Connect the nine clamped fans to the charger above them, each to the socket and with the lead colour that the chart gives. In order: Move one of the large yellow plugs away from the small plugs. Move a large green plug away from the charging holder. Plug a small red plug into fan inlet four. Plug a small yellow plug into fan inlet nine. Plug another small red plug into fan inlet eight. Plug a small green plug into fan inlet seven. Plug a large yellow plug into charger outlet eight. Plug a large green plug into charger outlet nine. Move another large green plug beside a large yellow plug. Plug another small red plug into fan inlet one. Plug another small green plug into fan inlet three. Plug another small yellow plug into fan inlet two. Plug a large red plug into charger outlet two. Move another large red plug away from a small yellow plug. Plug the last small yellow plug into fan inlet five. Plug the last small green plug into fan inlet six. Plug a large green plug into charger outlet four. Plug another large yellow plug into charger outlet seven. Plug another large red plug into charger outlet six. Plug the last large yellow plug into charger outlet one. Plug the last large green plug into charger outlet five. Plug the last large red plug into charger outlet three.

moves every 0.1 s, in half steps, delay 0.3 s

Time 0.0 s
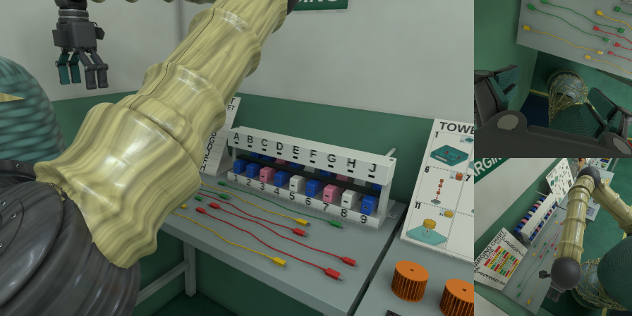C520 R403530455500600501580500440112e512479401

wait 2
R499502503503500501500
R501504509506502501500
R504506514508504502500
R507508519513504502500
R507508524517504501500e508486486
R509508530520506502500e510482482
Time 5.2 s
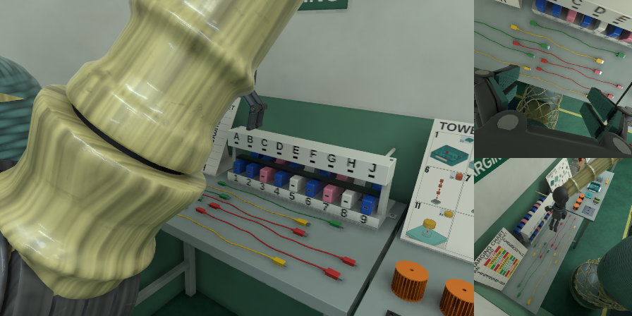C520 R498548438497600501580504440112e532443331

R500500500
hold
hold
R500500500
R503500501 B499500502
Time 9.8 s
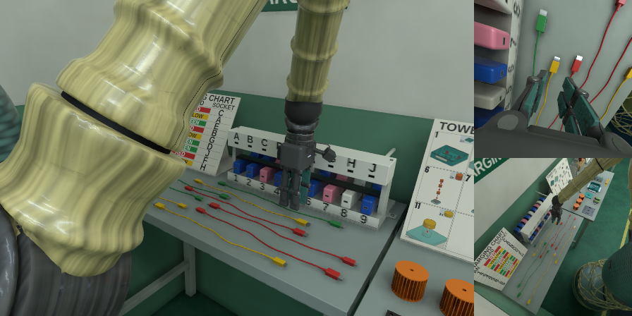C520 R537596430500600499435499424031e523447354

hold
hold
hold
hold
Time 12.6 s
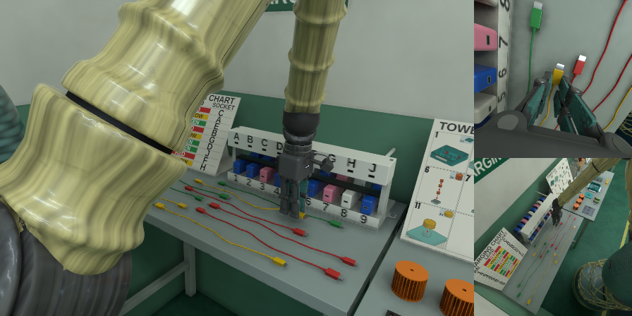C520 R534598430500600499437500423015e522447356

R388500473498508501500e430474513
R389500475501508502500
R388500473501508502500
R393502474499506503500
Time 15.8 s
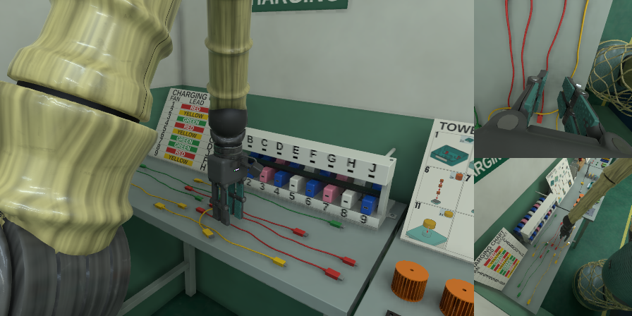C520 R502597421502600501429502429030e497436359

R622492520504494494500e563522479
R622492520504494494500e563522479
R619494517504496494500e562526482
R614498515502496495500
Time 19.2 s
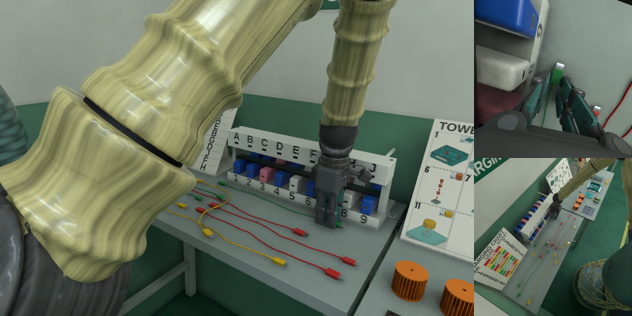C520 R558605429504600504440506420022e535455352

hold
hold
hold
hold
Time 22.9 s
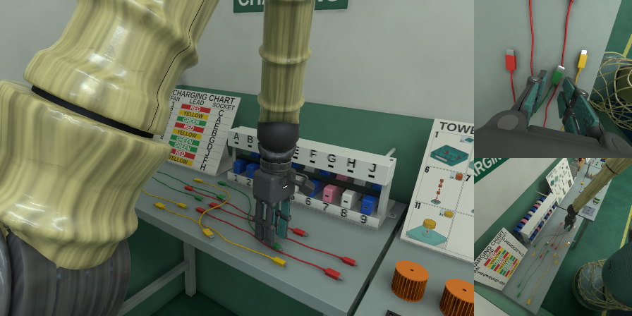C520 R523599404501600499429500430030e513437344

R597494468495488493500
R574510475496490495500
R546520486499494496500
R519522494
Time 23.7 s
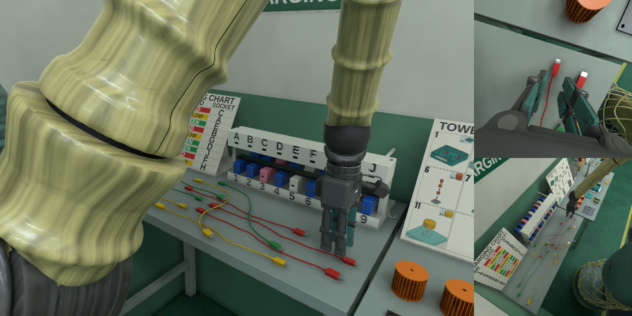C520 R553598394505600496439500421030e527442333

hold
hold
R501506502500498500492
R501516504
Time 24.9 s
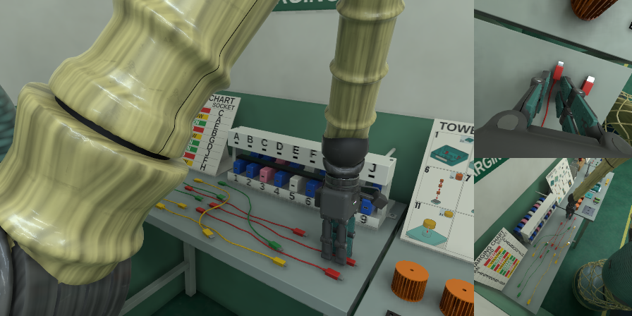C520 R554604394506600495440499420022e528444338

hold
hold
hold
R499500498500500500496
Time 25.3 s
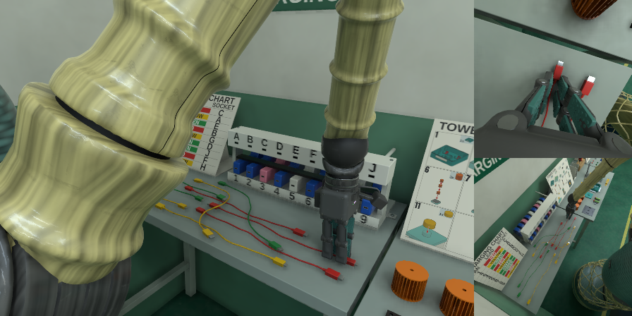C520 R554604394506600495440499420013e528444339

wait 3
R498488501500500500490
R498472501500496500500
R497446503500486500500
R495428509500472500500e494478431
R482432524499456498500e502488441
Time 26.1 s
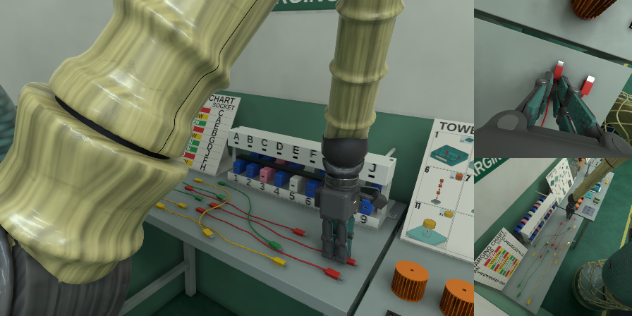C520 R554604394506600495440499420012e528444338

R466452546499442498500
R452476569500436500500
R442492581500434500500e521520526
R440500586500432500500e524526538
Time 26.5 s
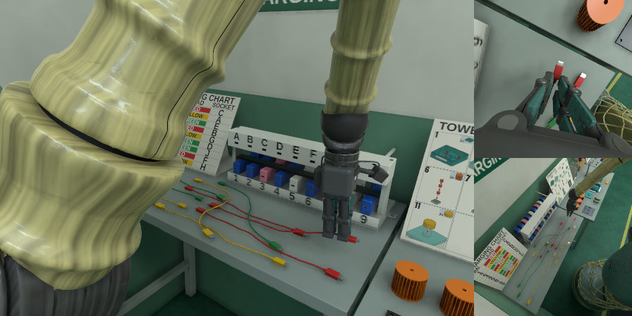C520 R552591396507600496457500410012e527440326

R439502589500432500500e525528542
R438500587501434502500e526530544
R436500588503434501500e525532546
R438500587503434501500e524536549
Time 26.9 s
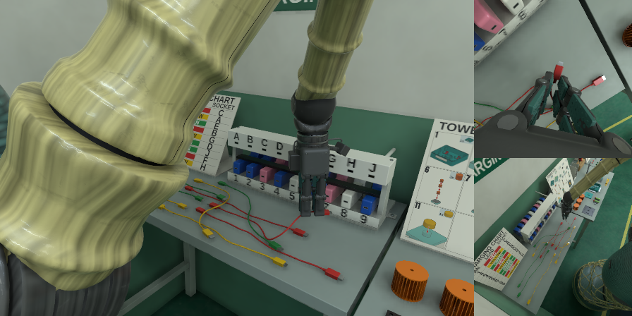C520 R539588415509600499511498401012e531445333

R440502586503436501500e521538552
R449506583503442501500e521540552
R464512577503450501500e519540553
R486520562503468501500e516536545
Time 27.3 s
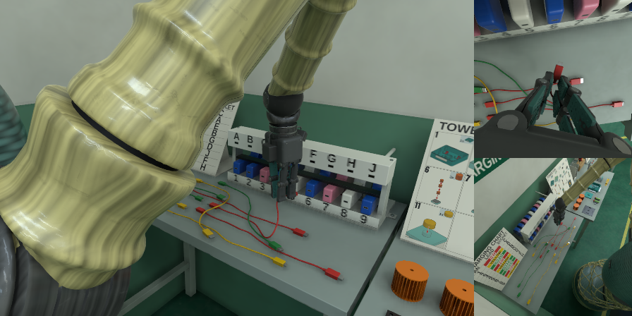C520 R528588432508600503552498415012e534450341

R503522546503484501500e514532535
R512516530e511522522
R511508517e505512513
R505504507e500504506
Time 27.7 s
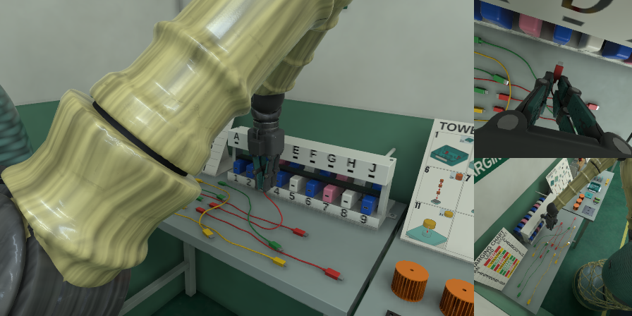C520 R520590448506600506579499438012e538458353

Re499502503
hold
hold
hold
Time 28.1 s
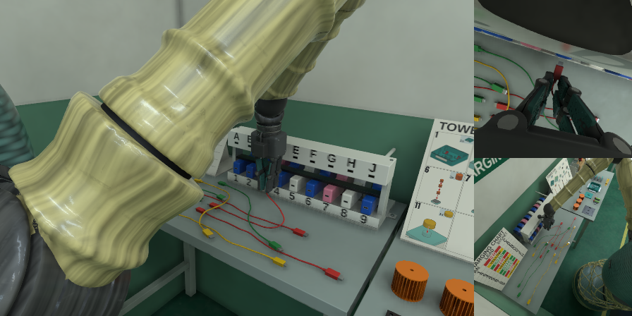C520 R522593452505600507580500440012e539461356

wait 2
R501500502499500498500
R502500506497500499500
R503500507
R506502509502500499500
R507502508505500496500
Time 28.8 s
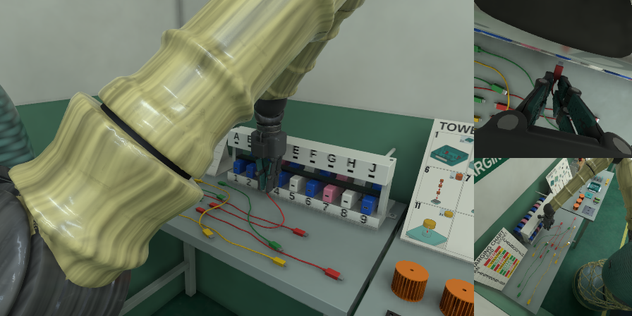C520 R522593453506600507580499440012e539461356

R508502510505500496500
R509502512
R510502513
R513502516
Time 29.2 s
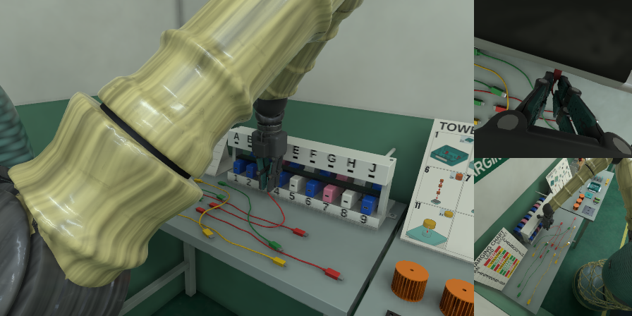C520 R523593454507600507580499440012e539461357

R512502515
R501502502500500500500
R500502500504500499500
hold
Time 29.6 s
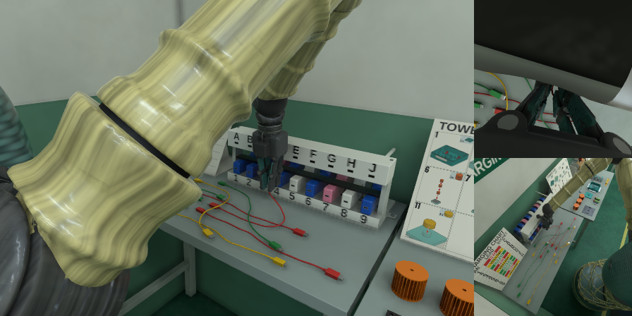C520 R524593455507599507580499440012e538461358

hold
hold
hold
hold
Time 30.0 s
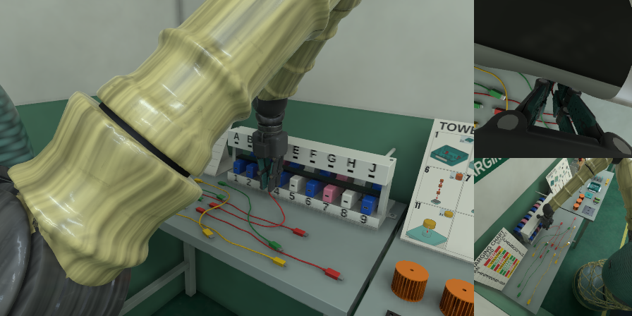C520 R524593455508599509580499440012e538461358

R501502502501500497500
hold
R501500502
hold
R501500502500500500500
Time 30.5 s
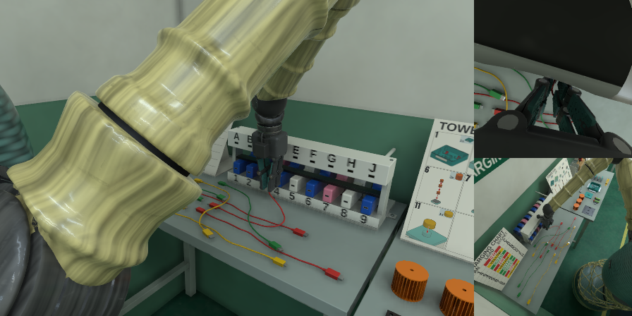C520 R524593455509599509580498440012e537460358

R500500500
hold
hold
hold
R500500500500500500511
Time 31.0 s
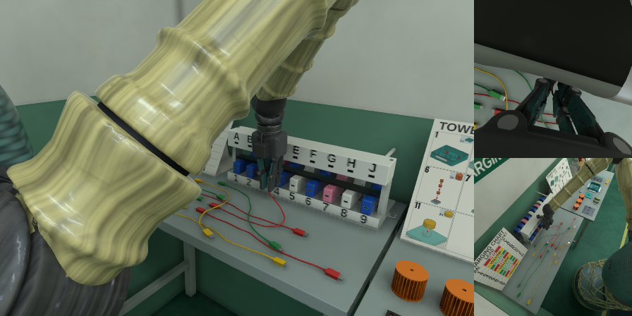C520 R524593455508599509580498440012e537460358

hold
hold
hold
hold
R497492497
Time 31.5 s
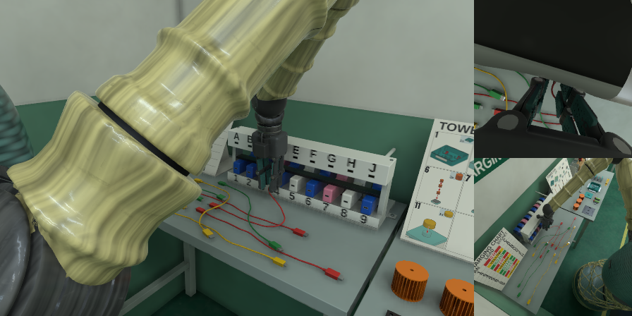C520 R524593455508599509580498440023e537460358

R493484492
R482476492500490500500
R471472497500478500500
R458478513497460499500
R446490528497444499503e516524517
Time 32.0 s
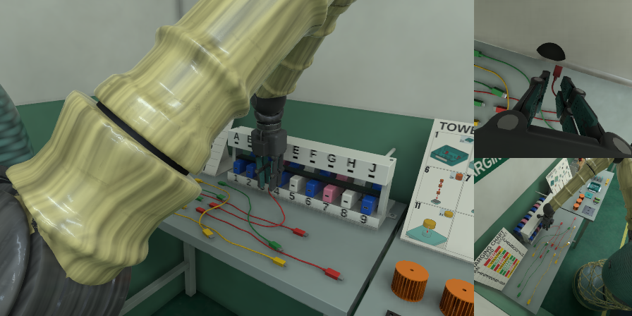C520 R523591454508599509581498441023e537459357

R440502539497436499500e519538531
R440508543497432499500e516540539
R439510546497430499500e510542546
R439512546499430498500e506542547
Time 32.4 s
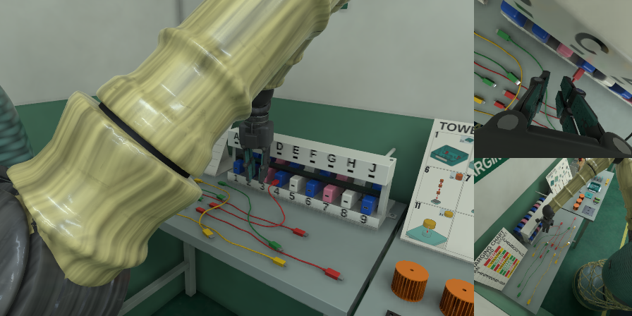C520 R513587458506599509596497471026e538460357

R436512545499430498500e504542548
R436510545499430498503e500542549
R438510544501430497500e496540549
R438512544501430497504e494542550
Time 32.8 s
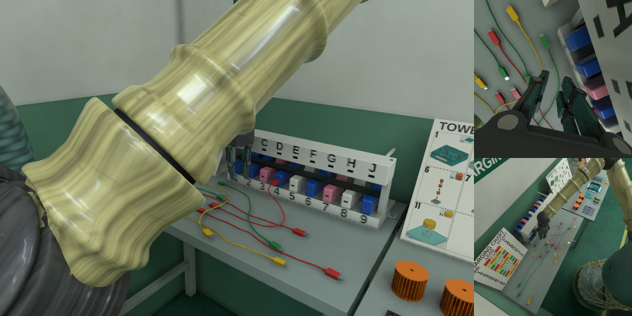C520 R498590469502600509595495530026e540471369

R436512545501430497500e490542551
R437512542501434497500e488542550
R444520533501442497500e489538543
R456528524502456499500e491534536
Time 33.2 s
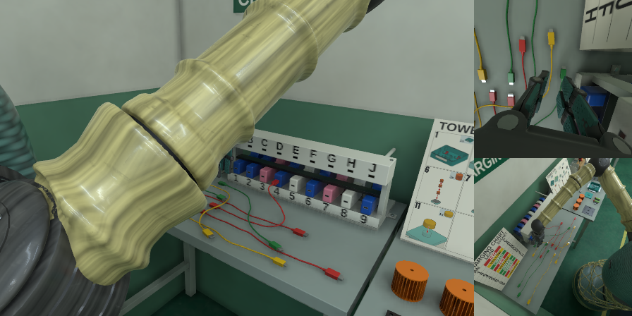C520 R486592477499600509572494569026e539478378

R479530517502474499500e496526523
R494526511
R500514504
R501504502501500502500
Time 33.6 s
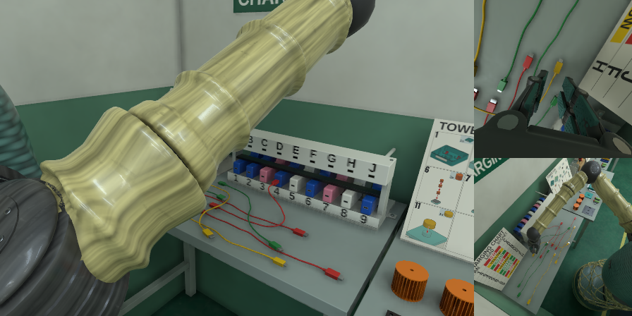C520 R476597484498600508540493591030e536486387

R500500500
hold
hold
hold
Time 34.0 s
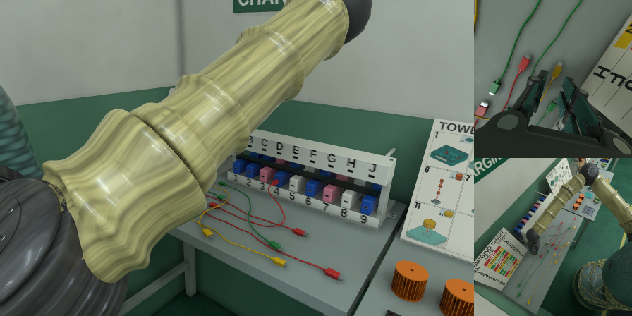C520 R475600485497600508538493592030e536489390

hold
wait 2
R499504498498508501489
R501508497494516502500
R499510498491520504500
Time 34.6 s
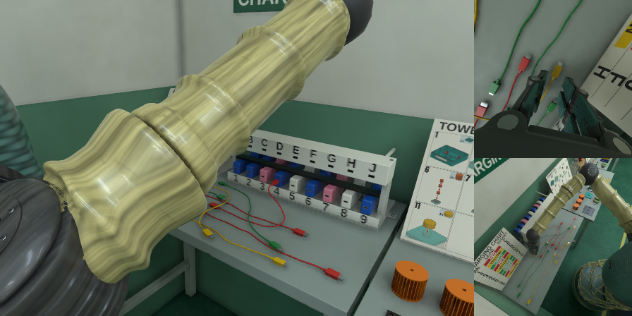C520 R475600485497600509538493592030e536489390

R499510498493518503500
R501514497496512501500
R501516497498504501500
R499516498
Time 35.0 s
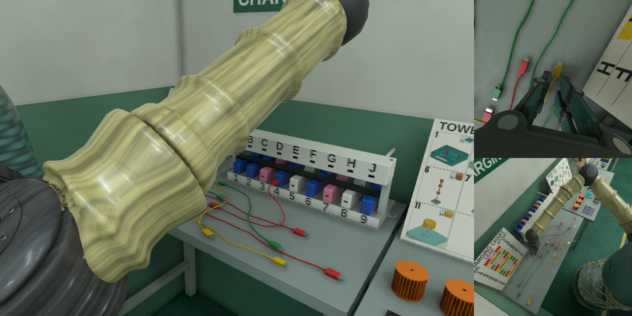C520 R475601485496600505549498587019e536490391

R498512501
hold
hold
R500500500500500500489
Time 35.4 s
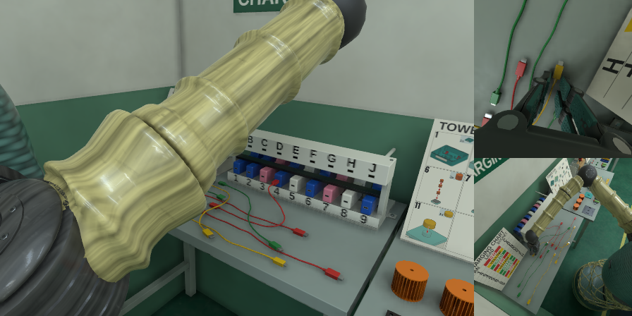C520 R476605485495600503552500586019e535491392

hold
hold
R499500498
Re504504499
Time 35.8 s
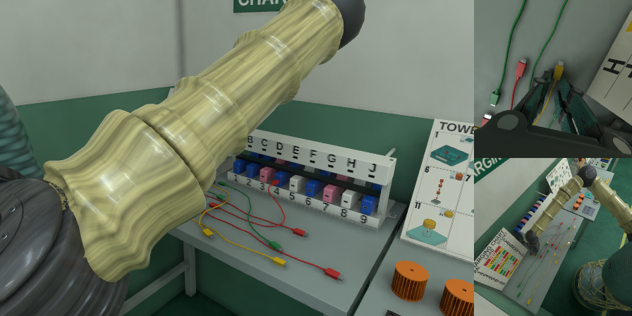C520 R476605485495600503552500586014e535491392

hold
hold
hold
hold
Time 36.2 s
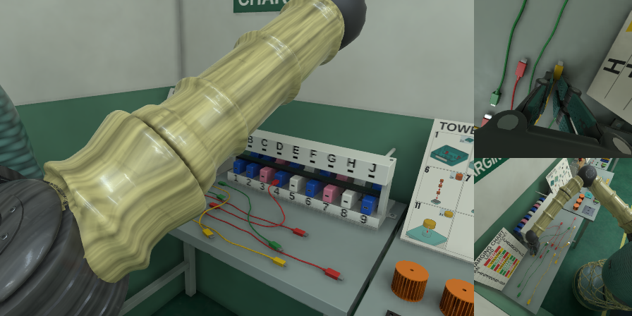C520 R476605484495600503552499586012e535491392

hold
R502500499
hold
hold
hold
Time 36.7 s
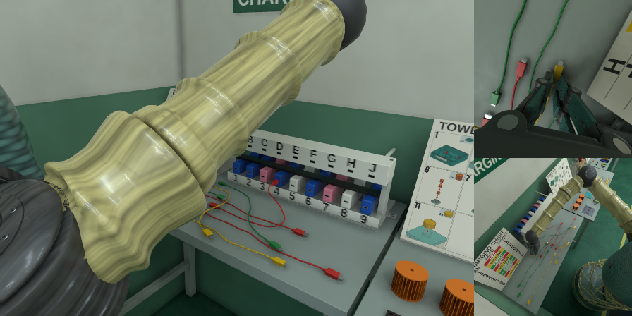C520 R476605484495600503552500586012e535491392

R500488500
R500472500502502499500
R505444496502510499500e500468478
R513426489500520500500e504458466
R534432471498532501500e517454450
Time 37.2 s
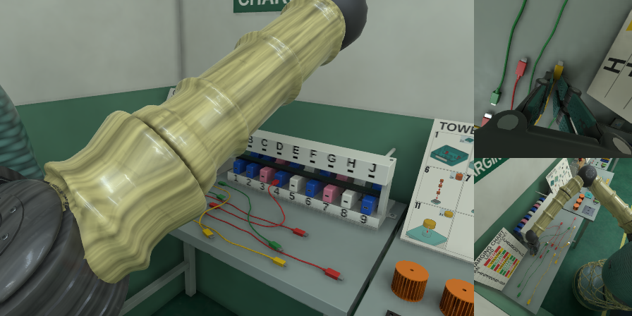C520 R476603484495600504552499586012e535490391

R558452451498542501500e528456435
R581474433500546500500e539460420
R593490424500546500500e545468413
R596496421500546500500e544472411
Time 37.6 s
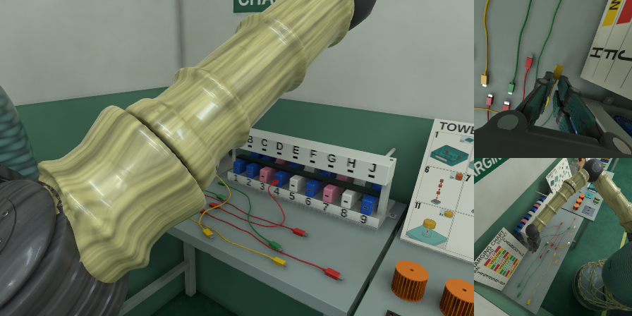C520 R479591481496600505563499577012e537482384

R596496421498548501500e539474409
R597496420497548499500e537478408
R599496420497548499500e534482407
R599498420499548498500e532484408
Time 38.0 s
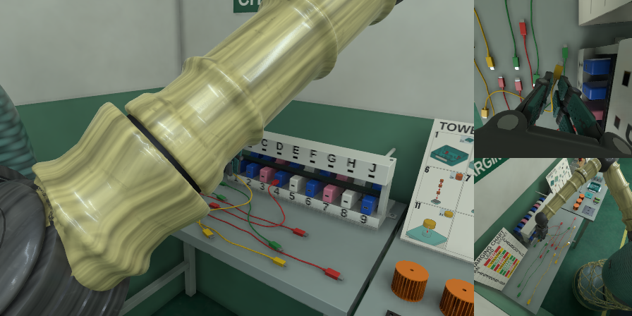C520 R501587464498600507588499547012e548473360

R596500421499546498500e528488409
R596502421499546498500e525490411
R596502421498548501500e521494412
R598502422498548501500e518496411
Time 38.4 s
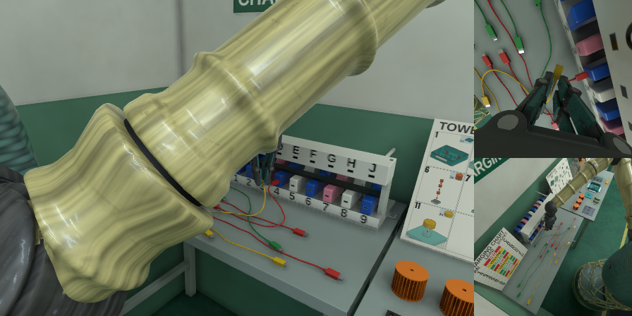C520 R519587448500600507599499517012e554471344

R599504420499548498500e517500412
R599502420499548496500e513502413
R596502423497546499500e509504421
R589506437497542499500e507506437
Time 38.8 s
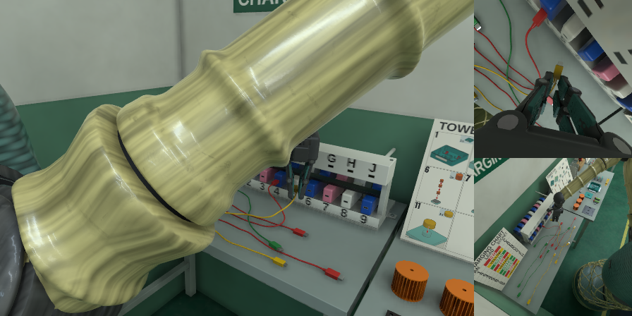C520 R540587431502600507598500482012e560470324

R581512455499534498500e505506459
R564516483499522496500e505508491
R544520508499512496500
R526516518499506498500
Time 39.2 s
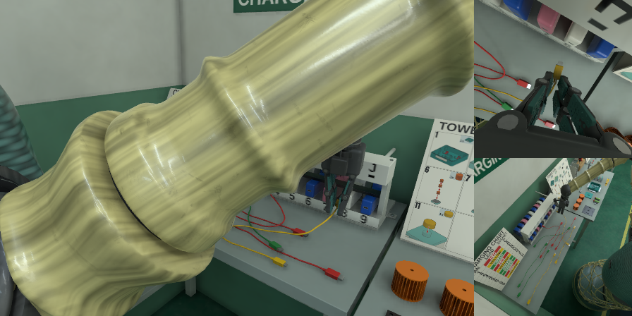C520 R560588414504600506587500450012e562472306

R515508516
hold
R501500502
hold
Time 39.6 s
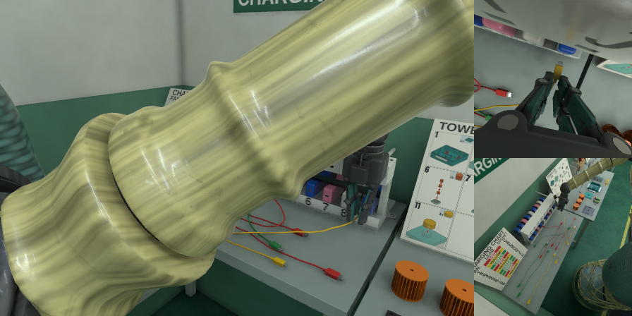C520 R571592414506600505580499440012e564474306

hold
hold
hold
hold
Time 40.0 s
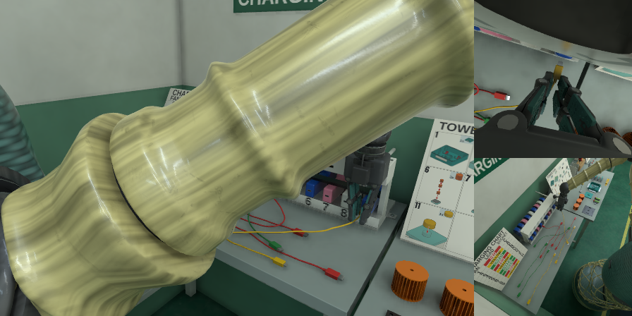C520 R572592414506600506580499440012e564474307

hold
hold
hold
R500500504
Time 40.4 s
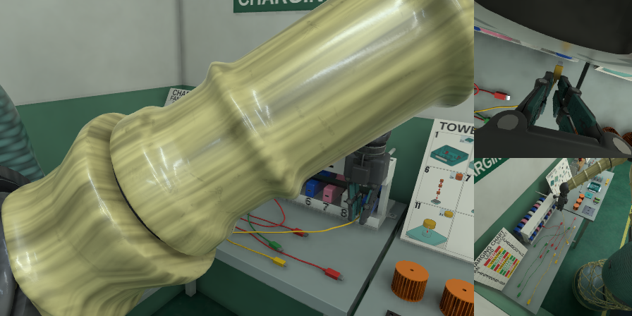C520 R572592415506600506580499440012e564474307

R501498508
R504498509502500499500
R506500509504500499500
R506502509503500497500
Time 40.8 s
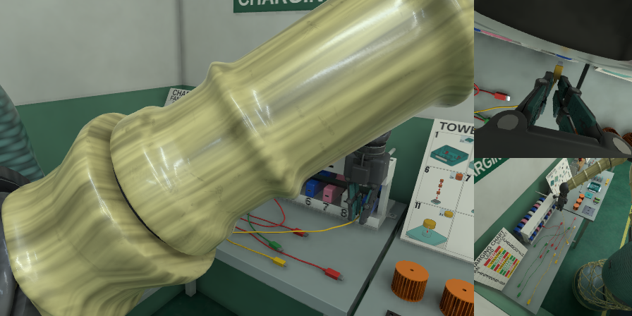C520 R572592415506600506580499440012e564474308

R506502510505500496500
R508502514
R510500515
R511500517
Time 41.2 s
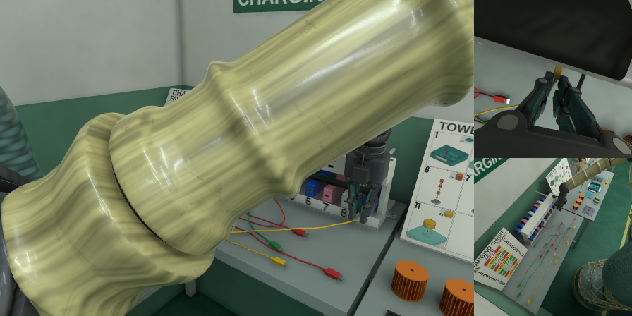C520 R573592416507599507580499440012e564474309

R501500502500500500500
R498500501
hold
R499500503502498499500
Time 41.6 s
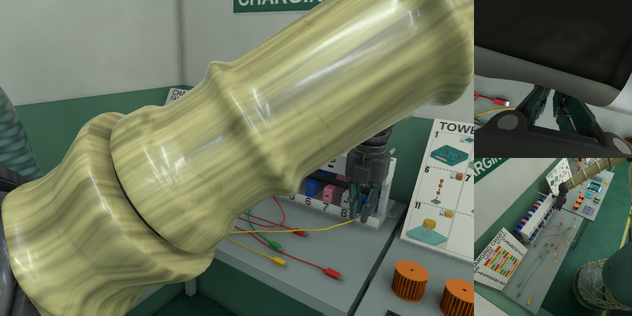C520 R574593417507599507580499440013e564474310

hold
hold
hold
R496500501
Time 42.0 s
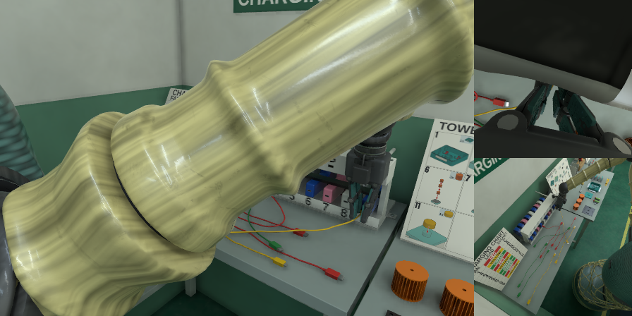C520 R574593417508599508580499440012e564474309

R496500500501500497500
hold
hold
hold
R496498500501498502511
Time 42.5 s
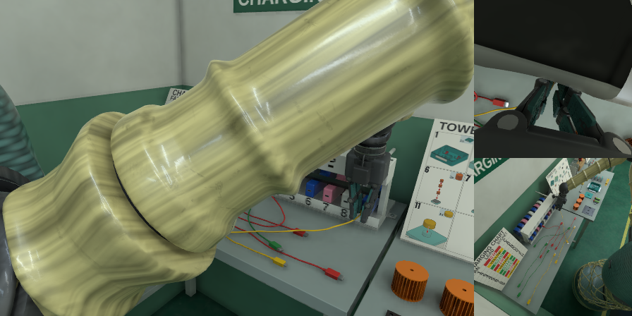C520 R574593417509599509580499440012e563473309

hold
hold
hold
R497496497
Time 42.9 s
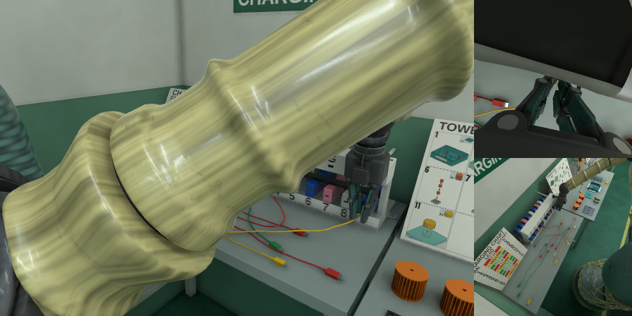C520 R573593417508599509580499440019e563473309

R494488491
R481478490500496500500
R462470491498488501500
R437474499498474501500e494492490
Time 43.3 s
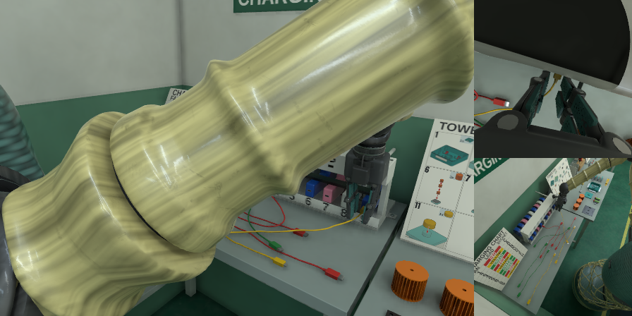C520 R573592417508599509580499441024e563474308

R410486512498458501500e499498507
R390500522498448501503e498500529
R383508529498442501500e499500546
R379510531496440501500e496500555
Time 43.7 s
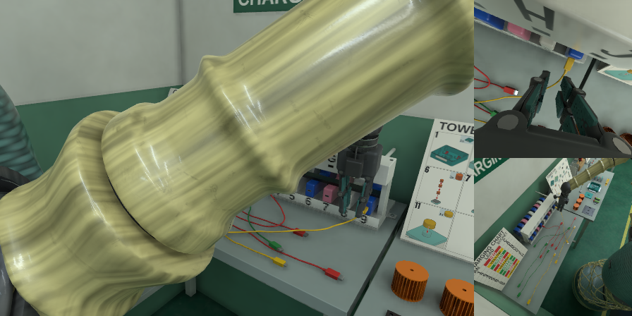C520 R565587416507599510586499449024e562471305

R376510530496440501500e493500563
R375512532498440501500e491502570
R377510532499440503500e489502575
R377510532499440503503e484502579
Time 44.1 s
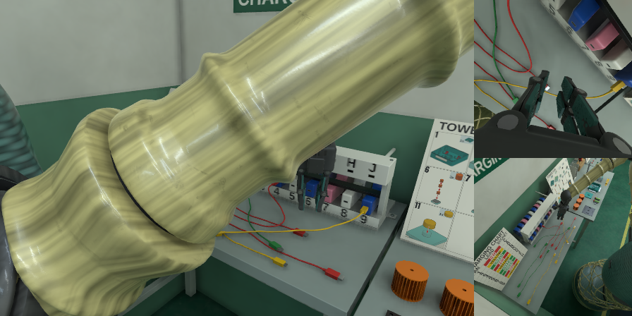C520 R541588421503600509599498488027e561470314

R377510532498440501500e478504586
R379512531498440501500e473506590
R379512531498440501500e470506592
R394518527499448503500e471510585
